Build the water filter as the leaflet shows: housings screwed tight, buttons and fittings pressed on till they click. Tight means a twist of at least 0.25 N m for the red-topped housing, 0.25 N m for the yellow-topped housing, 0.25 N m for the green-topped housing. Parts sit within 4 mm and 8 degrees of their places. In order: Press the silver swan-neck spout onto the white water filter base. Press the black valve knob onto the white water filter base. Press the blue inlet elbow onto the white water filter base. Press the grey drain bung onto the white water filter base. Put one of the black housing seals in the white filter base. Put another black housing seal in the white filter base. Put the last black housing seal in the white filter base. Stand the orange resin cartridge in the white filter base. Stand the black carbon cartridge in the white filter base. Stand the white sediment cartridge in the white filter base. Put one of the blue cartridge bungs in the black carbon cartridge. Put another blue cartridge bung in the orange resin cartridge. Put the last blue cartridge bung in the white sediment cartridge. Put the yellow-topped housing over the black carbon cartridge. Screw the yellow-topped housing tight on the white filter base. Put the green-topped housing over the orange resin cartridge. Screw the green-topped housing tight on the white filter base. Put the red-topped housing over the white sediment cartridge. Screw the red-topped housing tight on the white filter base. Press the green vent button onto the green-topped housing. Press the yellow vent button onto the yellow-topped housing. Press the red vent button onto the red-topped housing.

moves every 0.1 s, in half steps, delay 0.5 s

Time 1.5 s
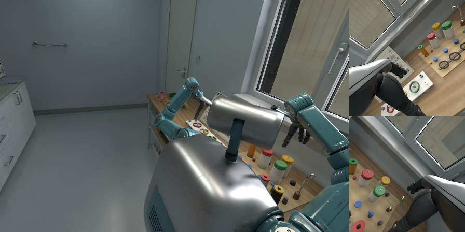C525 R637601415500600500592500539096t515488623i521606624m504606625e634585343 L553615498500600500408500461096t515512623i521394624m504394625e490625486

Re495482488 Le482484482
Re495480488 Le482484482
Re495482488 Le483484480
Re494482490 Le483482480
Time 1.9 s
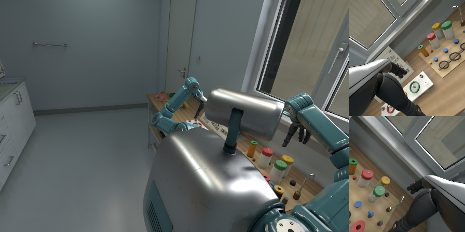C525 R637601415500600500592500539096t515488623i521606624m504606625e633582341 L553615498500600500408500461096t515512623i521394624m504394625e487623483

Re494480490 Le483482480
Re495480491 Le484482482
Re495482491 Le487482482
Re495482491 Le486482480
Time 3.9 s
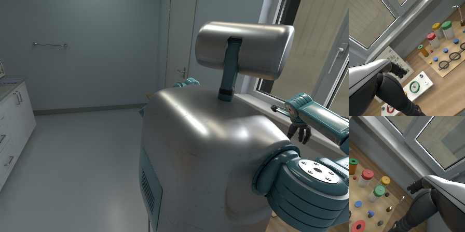C525 R637601415500600500592500539096t515488623i521606624m504606625e627561333 L553615498500600500408500461096t515512623i521394624m504394625e473601464

R500498500 L500498500
hold
hold
hold
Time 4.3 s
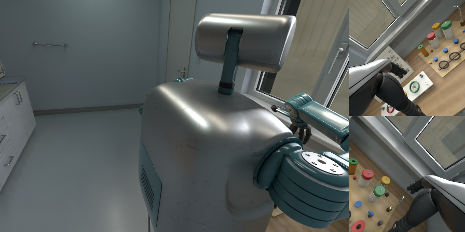C525 R637601415500600500592500539096t515488623i521606624m504606625e626559332 L553615498500600500408500461096t515512623i521394624m504394625e472598462

B500502503
B502509514
B504520530
B505530546
B506537558
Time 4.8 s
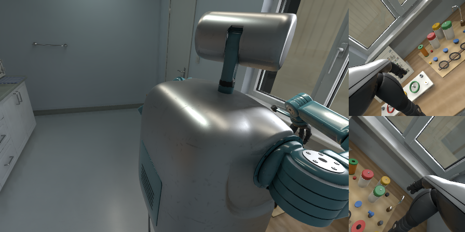C525 R637600415500600500592500539096t515488623i521606624m504606625e626559332 L553615498500600500408500461096t515512623i521394624m504394625e472598462

B506542565
B506544566
B506542564
B506537557
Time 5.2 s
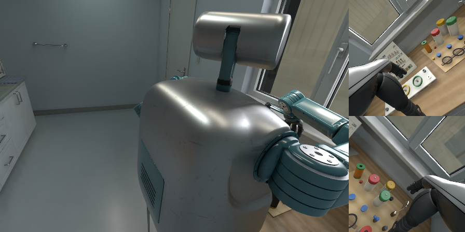C525 R630600432499600500588500547096t515488623i521606624m504606625e626559349 L539615508500600500412500453096t515512623i521394624m504394625e461598465

B505529546
B503520532
B501510516
B502505509
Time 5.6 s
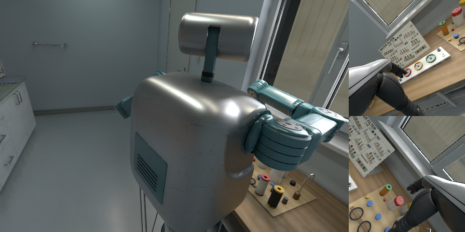C525 R607600470500600500577500564096t515488623i521606624m504606625e620559388 L502615526500600500423500436096t515512623i521394624m504394625e435598469

B507509517
B513518534
B518528549
B521535560
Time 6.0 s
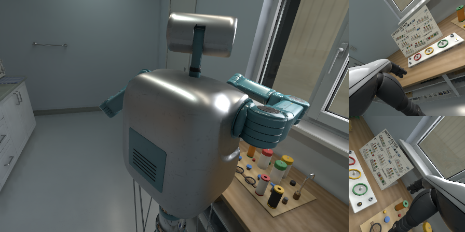C525 R591600488500600500570500571096t515488623i521606624m504606625e613559407 L481615533501600500430500429096t515512623i521394624m504394625e421598468

B523538565
B524538566
B522535563
B519531555
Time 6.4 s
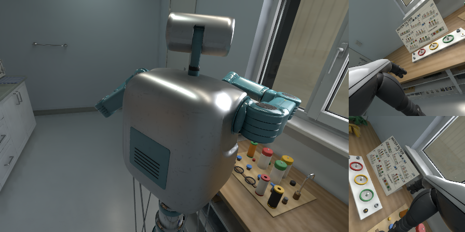C525 R581600503499600500563500578096t515488623i521606624m504606625e609559425 L467615537500600500437500422096t515512623i521394624m504394625e412598468

B515524543
L502498496 B510515528
B504506512
hold
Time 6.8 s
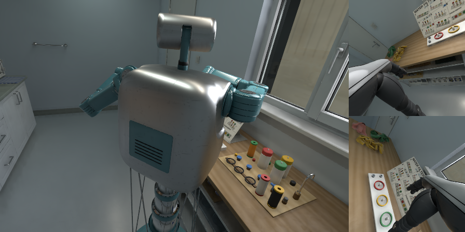C525 R551601534500600500546500589096t515488623i521606624m504606625e594559463 L432615545500600500454500411096t515512623i521394624m504394625e393598466

hold
hold
hold
hold
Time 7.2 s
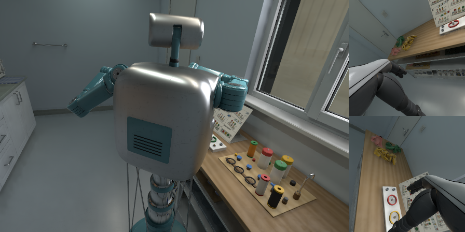C525 R534600546500600500538500593096t515488623i521606624m504606625e585559479 L415615546501600500462500407096t515512623i521394624m504394625e384598463

hold
hold
R503500500
R517504501497502503500
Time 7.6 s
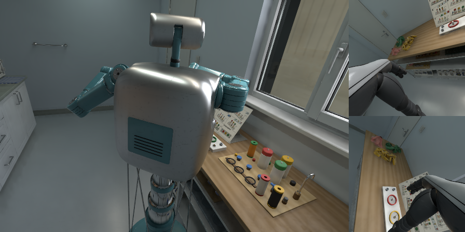C525 R535600545500600500538500593096t515488623i521606624m504606625e585559479 L416615545500600500462500407096t515512623i521394624m504394625e384598463

R544510502491508505500e522514489
R578518499485514507500e536528480
R613528493481518511500e551540467
R646540483473522515500e563548454
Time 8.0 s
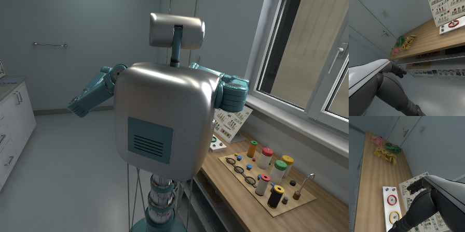C525 R535600545500600500538500593096t515488623i521606624m504606625e586559479 L416615545500600500462500407096t515512623i521394624m504394625e384598463

R676552465470524518500e571554439
R697562441467526520500e577556424
R712566413467528523500e578550410
R718568382467530523500e575544394
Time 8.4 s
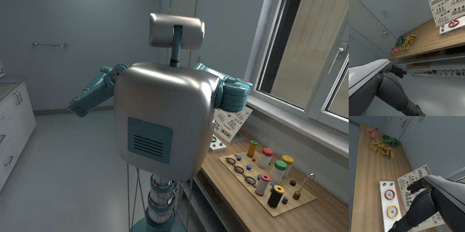C525 R551604544493599491546511588096t515488623i521606624m504606625e593565474 L416615545500600500462500407096t515512623i521394624m504394625e384598463

R711560356470528520500e568534386
R697546336474526519500e560522383
R676528328479522518500e550510386
R654512329483520514500e539496392
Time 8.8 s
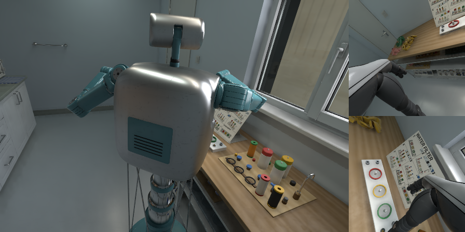C525 R591616531475592471557539572096t515488623i521606624m504606625e609576458 L416615545500600500462500407096t515512623i521394624m504394625e384598463

R627498341488516510500e530488406
R600486362491514508500e522482421
R572480388494510505500e516482439
R549482419495506504500
